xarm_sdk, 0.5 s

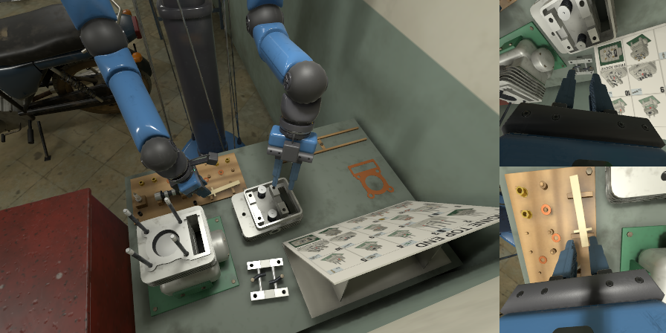R 434 -6 50, -9 29 -95, 96 28 0, 24. L 527 196 206, 39 -16 -91, 38 92 0, 26. Base. Camera 803 72 714, -54 9 -84, 15 99 1
right.set_servo_cartesian([433.7, -5.7, 50.2, -180.0, -17.8, 106.3])
right.set_gripper_position(215)
left.set_servo_cartesian([527.3, 196.2, 205.6, -179.9, 25.0, 157.4])
left.set_gripper_position(235)
base.move(0.0, 0.0, 0.0)

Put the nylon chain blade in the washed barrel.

right.set_servo_cartesian([435.0, -4.3, 40.4, -179.9, -17.7, 106.4])
base.move(0.0, -0.1, 0.0)
